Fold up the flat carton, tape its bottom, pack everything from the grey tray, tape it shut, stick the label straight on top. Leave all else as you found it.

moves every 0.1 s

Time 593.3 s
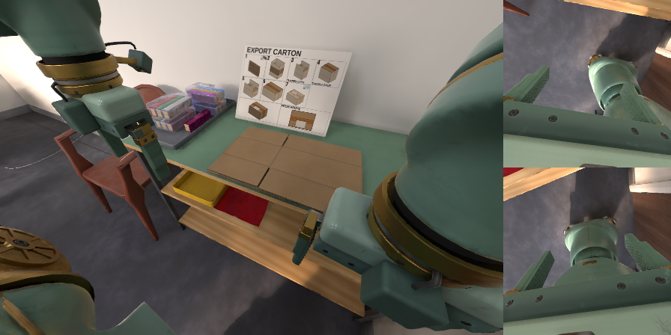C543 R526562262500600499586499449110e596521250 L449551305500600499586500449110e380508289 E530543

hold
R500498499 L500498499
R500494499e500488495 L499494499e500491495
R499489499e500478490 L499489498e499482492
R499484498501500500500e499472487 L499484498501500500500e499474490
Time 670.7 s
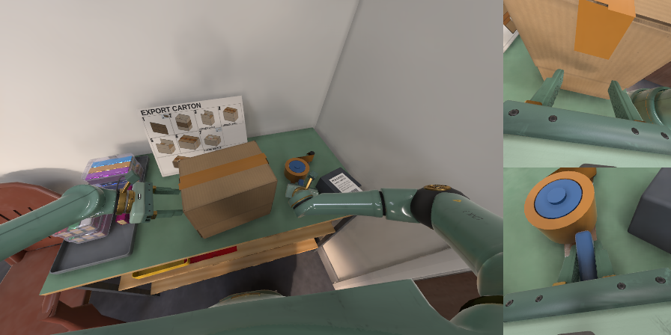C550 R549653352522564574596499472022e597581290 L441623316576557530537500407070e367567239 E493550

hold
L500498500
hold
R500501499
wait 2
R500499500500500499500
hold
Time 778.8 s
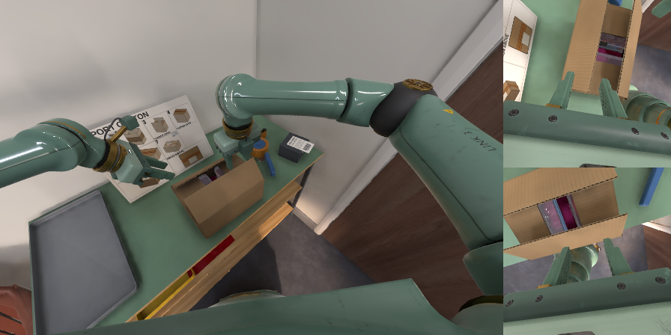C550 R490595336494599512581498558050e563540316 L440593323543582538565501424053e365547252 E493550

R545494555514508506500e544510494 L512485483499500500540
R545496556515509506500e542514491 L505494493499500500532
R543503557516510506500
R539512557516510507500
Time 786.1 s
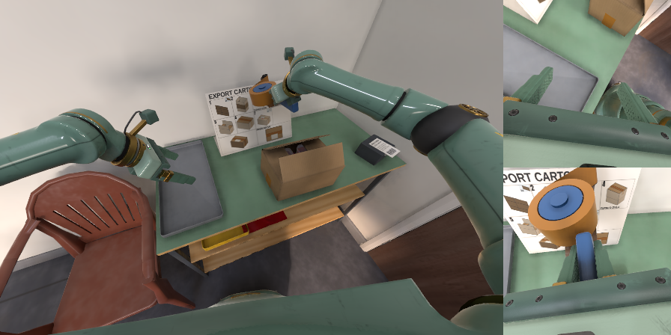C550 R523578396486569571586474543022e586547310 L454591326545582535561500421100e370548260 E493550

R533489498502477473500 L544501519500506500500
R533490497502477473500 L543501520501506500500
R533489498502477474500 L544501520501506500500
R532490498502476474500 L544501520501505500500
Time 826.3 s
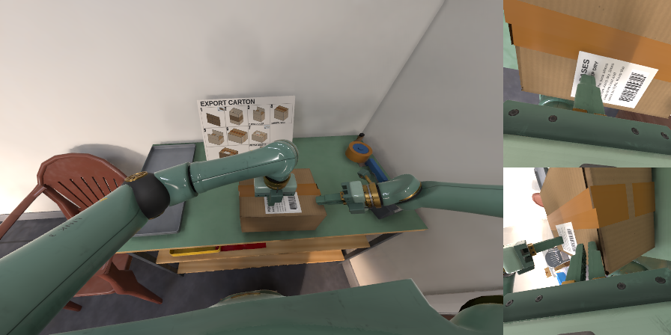C550 R550622315418555517556583501006e632545264 L514624315500600500600500503000e445573293 E493550

hold
R502503501 L501503500500500500532
L505503500
L512503500500500499540
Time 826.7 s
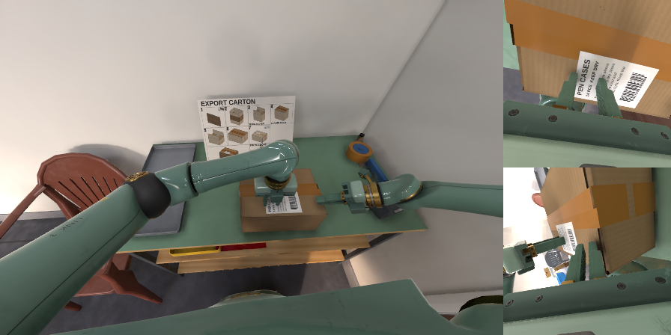C550 R551622316419556518557582501007e632545264 L515624315499600500600500503043e446573293 E493550

L517503500500500499534
L518503500500500500540
L516503501500500501531
R501504500 L514503501500500500507
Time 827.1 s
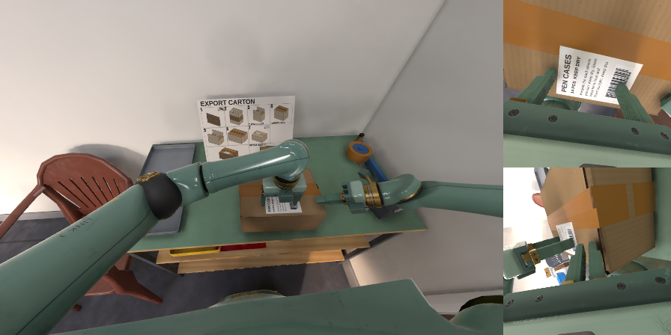C550 R551622316419555518556583501007e632545264 L521624315500600500600500503094e452572293 E493550

L510503501
R502502500 L505501501
R508491500 L500491500
R517477500500500499540 L494478500500499500488
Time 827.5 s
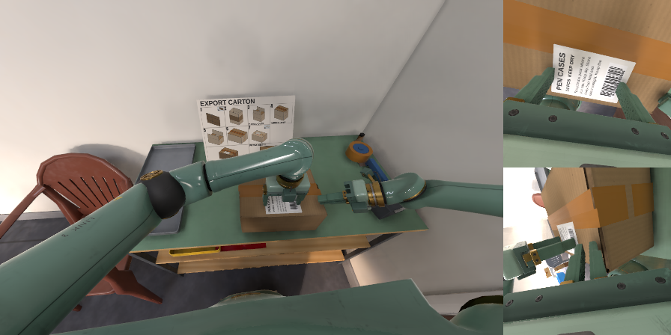C550 R553619315419556518557582501009e632544262 L522622314500600500600500503095e454571292 E493550

R530464501501500502540 L480469499500500498500
R540459500500500504538 L465468498500500497500e459490509
R544460501500500505500 L454469499500500496500
R540465501500500505500 L449468499500500495500
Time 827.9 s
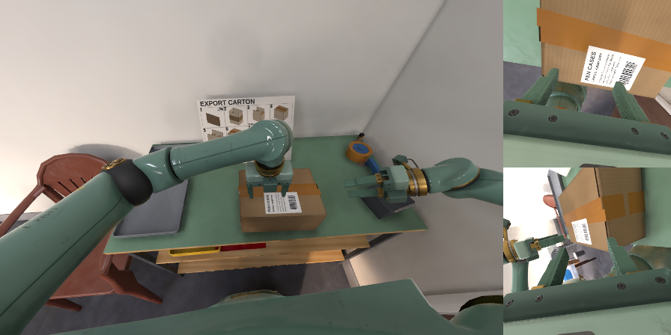C550 R569604316416551518552585501060e636542246 L508609314505600501600495503084e439567296 E493550

R524479500500500504500 L448469498500500495500
R510491500 L446468498500500495500e442486494
L447469498499500495500e445487490
L448469498499500495500e448486486
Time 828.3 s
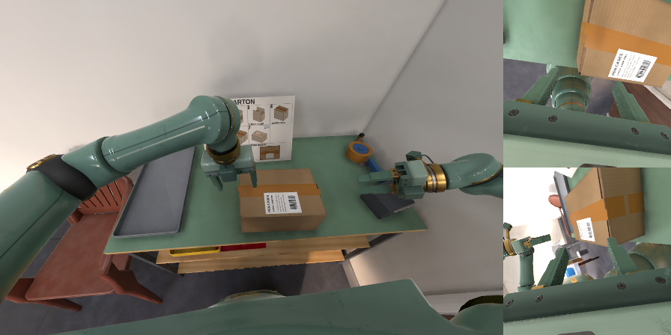C550 R573600316415549518550586501060e636541242 L486596314514599501599486503084e414561294 E493550

L453472498499500496500e454486485
L461476498500500497500e463487485
L477486499e479492491
L491494500
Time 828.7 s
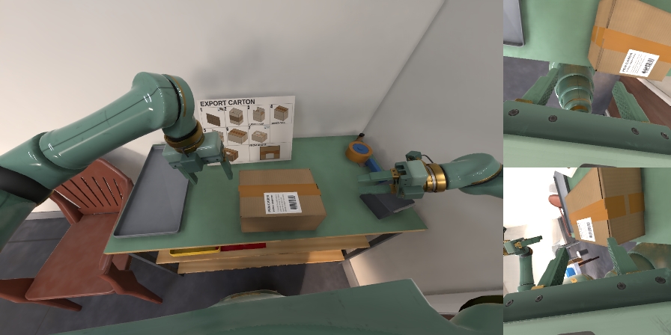C550 R573600316415549518550586501060e636542242 L473588313518598502598482503084e399557289 E493550

hold
hold
hold
hold
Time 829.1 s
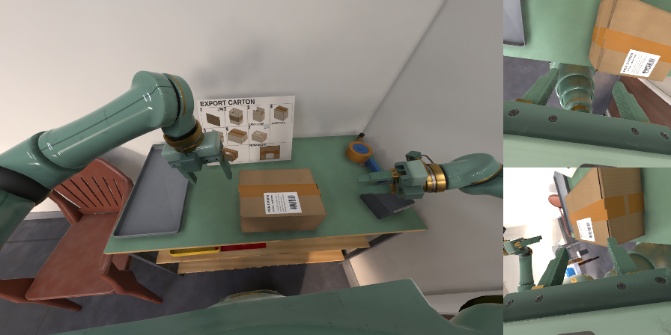C550 R573600316415549518550586501060e636541242 L473588313517599501598483503084e399557289 E493550

R499499500 L499500500
hold
hold
hold
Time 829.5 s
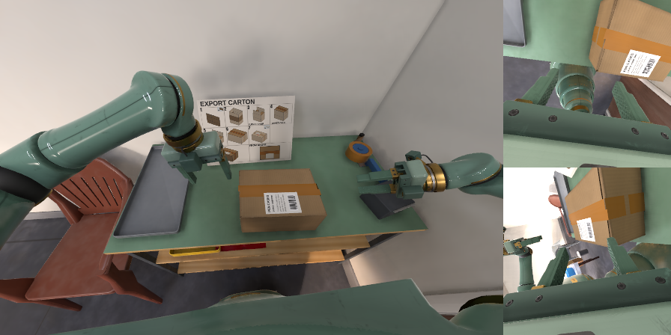C550 R573600316415549518550586501060e636541242 L473588313517599501598483503084e399557289 E493550

L500500500
hold
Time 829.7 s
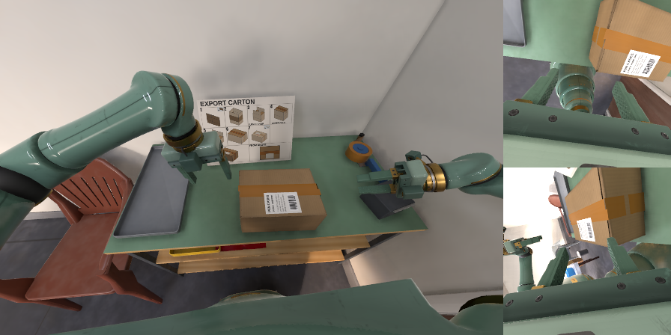C550 R573600316415549518550586501060e636541242 L473588313517599501598483503084e399557289 E493550

hold
hold
hold
hold
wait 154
done
